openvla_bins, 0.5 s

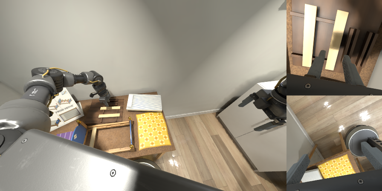R 487 93 436, 0 64 77, -8 77 -64, 110. L -318 67 855, 0 64 77, -3 -77 64, 37. Base. Camera 818, 0 -64 -77

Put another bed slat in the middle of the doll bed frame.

128 128 128 128 128 128 255 128 133 137 129 127 127 86 128 128 128
